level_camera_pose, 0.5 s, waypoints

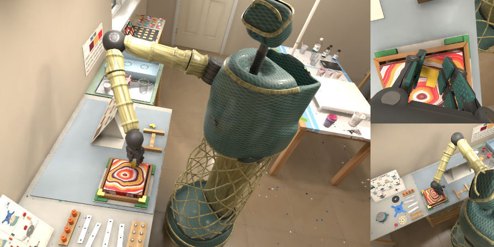R -85 1150 883, 3 98 21, 85 8 -52, 35. Base. Camera 2067, 11 68 72, 99 -16 0
R479787471503598521585508448035 B500500500

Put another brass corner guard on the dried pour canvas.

R501790481491598518599511489000
